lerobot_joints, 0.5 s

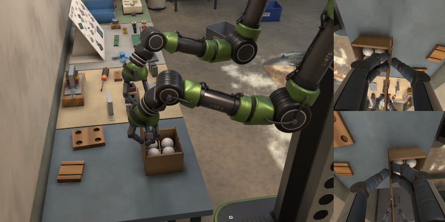R joints -8 9 100 7 -69 -167, 580 -106 1009, -2 26 -97, -100 0 1, 1, tips 0 -8 146, 12 10 146, -12 9 147. L joints -8 10 100 6 -68 -166, 580 100 1009, -1 -26 -97, 100 0 -1, 0, tips 0 10 146, 12 -7 147, -12 -7 147. Torso joints 768. Base. Camera 655 982 1734, -13 -81 -57, -99 17 -1
{"right_j1.pos": -7.6, "right_j2.pos": 9.5, "right_j3.pos": 100.3, "right_j4.pos": 7.0, "right_j5.pos": -68.8, "right_j6.pos": -167.2, "right_grip.pos": 1, "right_thumb_x.pos": 0.0, "right_thumb_y.pos": -8.3, "right_thumb_z.pos": 146.0, "right_index_x.pos": 11.5, "right_index_y.pos": 10.4, "right_index_z.pos": 146.4, "right_middle_x.pos": -11.5, "right_middle_y.pos": 8.6, "right_middle_z.pos": 147.2, "left_j1.pos": -8.4, "left_j2.pos": 9.5, "left_j3.pos": 100.2, "left_j4.pos": 6.2, "left_j5.pos": -68.4, "left_j6.pos": -166.2, "left_grip.pos": 0, "left_thumb_x.pos": 0.0, "left_thumb_y.pos": 10.2, "left_thumb_z.pos": 145.9, "left_index_x.pos": 11.5, "left_index_y.pos": -7.1, "left_index_z.pos": 146.9, "left_middle_x.pos": -11.5, "left_middle_y.pos": -7.2, "left_middle_z.pos": 147.3, "t1.pos": 768.1, "forward.pos": 0.0, "left.pos": 0.0, "turn_left.pos": 0.0}

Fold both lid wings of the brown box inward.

{"right_j1.pos": -9.0, "right_j2.pos": 8.5, "right_j3.pos": 101.7, "right_j4.pos": 0.9, "right_j5.pos": -69.9, "right_j6.pos": -158.1, "right_grip.pos": 0, "right_thumb_x.pos": 0.0, "right_thumb_y.pos": 7.5, "right_thumb_z.pos": 137.8, "right_index_x.pos": 11.5, "right_index_y.pos": 1.0, "right_index_z.pos": 142.6, "right_middle_x.pos": -11.5, "right_middle_y.pos": -4.0, "right_middle_z.pos": 141.9, "left_j1.pos": -9.7, "left_j2.pos": 8.6, "left_j3.pos": 101.5, "left_j4.pos": 0.5, "left_j5.pos": -69.6, "left_j6.pos": -157.3, "left_grip.pos": 0, "left_thumb_x.pos": 0.0, "left_thumb_y.pos": -4.1, "left_thumb_z.pos": 138.7, "left_index_x.pos": 11.5, "left_index_y.pos": 3.8, "left_index_z.pos": 142.0, "left_middle_x.pos": -11.5, "left_middle_y.pos": 5.0, "left_middle_z.pos": 141.1, "t1.pos": 768.0, "forward.pos": 0.0, "left.pos": 0.0, "turn_left.pos": 0.0}
